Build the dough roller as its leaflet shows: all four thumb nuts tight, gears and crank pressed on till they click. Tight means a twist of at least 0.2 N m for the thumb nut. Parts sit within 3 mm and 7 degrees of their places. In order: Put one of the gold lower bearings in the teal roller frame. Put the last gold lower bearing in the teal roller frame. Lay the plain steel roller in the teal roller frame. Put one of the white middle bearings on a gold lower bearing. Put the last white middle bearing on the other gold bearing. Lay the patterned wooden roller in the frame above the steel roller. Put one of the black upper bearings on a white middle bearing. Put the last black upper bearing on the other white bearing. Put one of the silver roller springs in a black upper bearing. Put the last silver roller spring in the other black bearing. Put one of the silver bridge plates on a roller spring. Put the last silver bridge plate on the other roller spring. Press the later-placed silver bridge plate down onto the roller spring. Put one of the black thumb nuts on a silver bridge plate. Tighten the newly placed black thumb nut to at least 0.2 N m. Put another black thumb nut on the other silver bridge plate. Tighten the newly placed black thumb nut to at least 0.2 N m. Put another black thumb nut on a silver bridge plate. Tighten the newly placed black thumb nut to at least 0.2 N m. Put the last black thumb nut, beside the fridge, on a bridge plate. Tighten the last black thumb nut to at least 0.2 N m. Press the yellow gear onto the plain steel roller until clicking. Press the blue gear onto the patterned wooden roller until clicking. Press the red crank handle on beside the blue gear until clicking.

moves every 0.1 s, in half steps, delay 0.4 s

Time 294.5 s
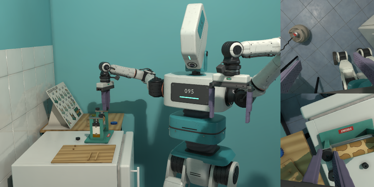C511 R450615716500600500434500425025e517567742 L587583531500600500418500557128e658516555

R499500501500614500500
R499500501500614500500e507484499
R499500501500614500500
R499500501500612500500e506480497
R499500501500612500500
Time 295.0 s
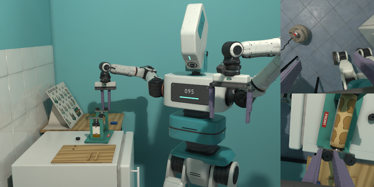C511 R450616716500600499403500524025e519562742 L587583531500600500418500557128e658516555

R499500501500614500500e504478496
R499500501500614500500
R499500501500614500500e504480496
R499500501501614501500e504490499
R499500501501614501500e501494499
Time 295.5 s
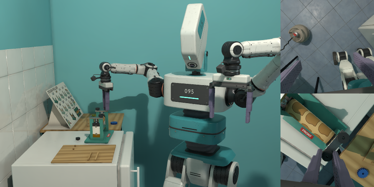C511 R450616716500600500465500594025e520558741 L587583531500600500418500557128e658516555

R499500501500614500500e499496499
R499500501500614500500e499496499
R499500501500614500500e499494499
R499500501500614500500e499494499
R499500501500612500500e499494499
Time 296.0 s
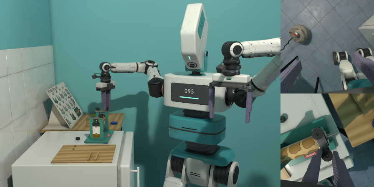C511 R450616716499600500575500566025e521553740 L587583531500600500418500557128e658516555

R499500501500612500500e499494499
R499500501500614500500e499496499
R499500501500606500515e500498500
R499500501500566500509
hold
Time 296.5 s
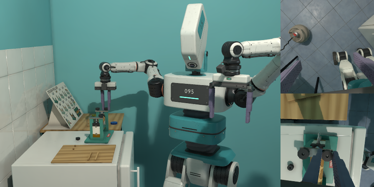C511 R450616716500600501597500475025e521552740 L587583531500600500418500557128e658516555

hold
R500500500500500500500
hold
hold
hold
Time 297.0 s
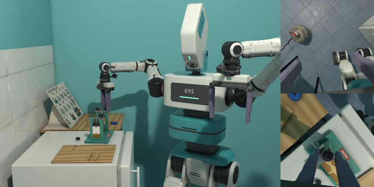C511 R449616716500600501564500423040e520551740 L587583531500600500418500557128e658516555

R501500501500452500500e498516504
R501500501500406500500
R500500500500392500500e498530507
R499500499500392500500
R499500499500392500500
R500500500501390499500e496520504
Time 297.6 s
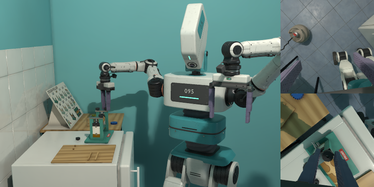C511 R450616716500600501581500442034e521554740 L587583531500600500418500557128e658516555

R500500500500390500500
R500500500500392500500e498524504
R500500500500392500500
R500500500500390500500
R500500500500390500500e497522503
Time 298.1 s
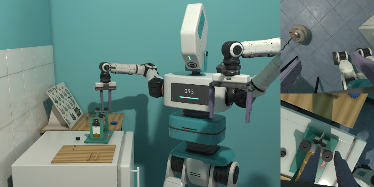C511 R449616716500600500591500541034e519560741 L587583531500600500418500557128e658516555

R501500499500392500500
R500500500500392500500
R500500500500390500500e496518501
R500500500500390500500
R500500500500392500500
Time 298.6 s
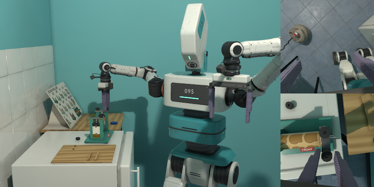C511 R449616716499600500510501599034e518566742 L587583531500600500418500557128e658516555

R500500500500392500500e494512500
R500500500500398500466
R500500500500438500500
R500500500500480500500
hold
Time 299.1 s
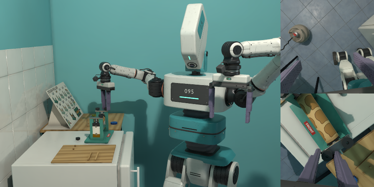C511 R450616716500600499419500559034e517569742 L587583531500600500418500557128e658516555

R500502500500500500500
hold
hold
hold
R500502500500550500500e500500500
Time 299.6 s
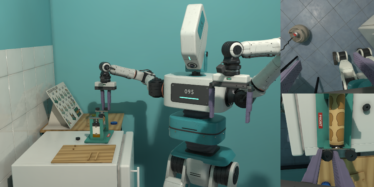C511 R450616716500600499403500524025e517570742 L587583531500600500418500557128e658516555

R500502500500598500500
R500502500500614500500e506490500
R501502499500614500500
R501502499500614500500e504484499
R501502499500616500500
R500502497500616500500e504484499
R500500497500616500500
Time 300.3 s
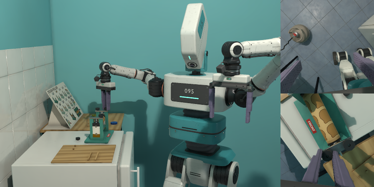C511 R450616716499600499441500581025e518568742 L587583531500600500418500557128e658516555

R500500497500616500500e501486499
R499500499500614500500
R499500499500614500500
R499500499500614500500e503480497
R499500499500604500500
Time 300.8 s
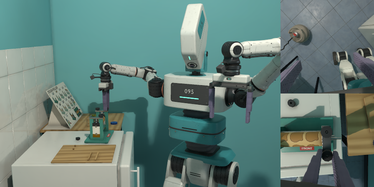C511 R450616716499600500546500589025e519563742 L587583531500600500418500557128e658516555

R499500499500590500500
R499500499500576500500e504488499
R499500499500564500500
R499500499500552500500
R499500499500540500500
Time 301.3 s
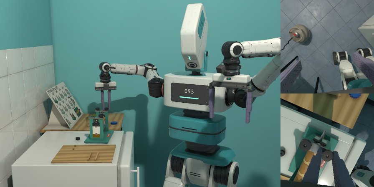C511 R450616716500600501600500506025e520557741 L587583531500600500418500557128e658516555

R499500499500524503500
hold
hold
R499500499500502500514
R499500499500502500509
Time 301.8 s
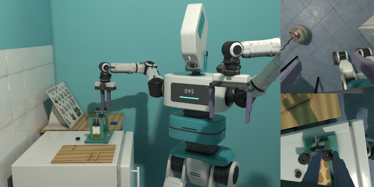C511 R450616716500600501591500458025e520554740 L587583531500600500418500557128e658516555

hold
hold
hold
hold
hold
hold
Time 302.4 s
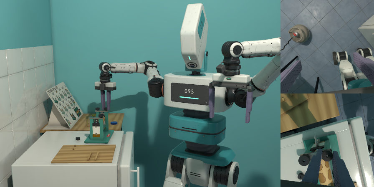C511 R449616716500600501590500456039e520554740 L587583531500600500418500557128e658516555

R500472500500498500500
R494446497500490500500
R475452482500462500500e466496496
R456472467500432500508e441508495
R445500461500416500500e432514492
R443520462500412500500e432520489
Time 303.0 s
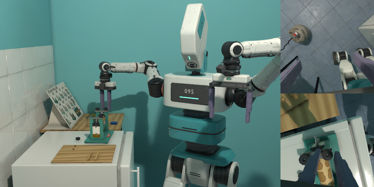C511 R449611716500600501591501458034e519552740 L587583531500600500418500557128e658516555

R445530461500410500500e434526488
R444532460500410500500
R442532458501410501500
R444532460500410503500
R445530461499410501500e444520475
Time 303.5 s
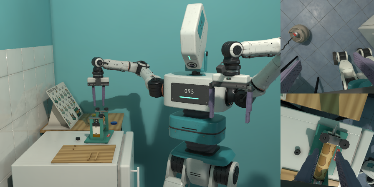C511 R438608707500600500599500517042e505555738 L587583531500600500418500557128e658516555

R444532460500410500500e444524472
R444542460501410501500
R445556461500414503500
R455578469499430501500
R467594479500450500500
